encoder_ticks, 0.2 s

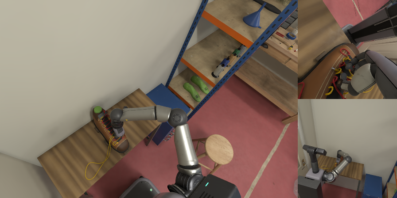R joints 117 32 50 89 127 70 38, 516 -106 115, 47 11 -87, -88 4 -47, 6, tips 15 26 91, 15 52 91, 6 37 62, -8 34 55. Torso joints 784. Base. Camera 251 88 1043, 27 -46 -84, -68 -71 17
3382,2411,2620,3058,3490,2847,2483,6,15,26,91,15,52,91,6,37,62,-8,34,55,784,0,0,2048

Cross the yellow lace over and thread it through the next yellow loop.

3383,2412,2621,3057,3491,2850,2481,5,14,27,91,15,51,92,6,37,62,-8,34,55,784,0,0,2048
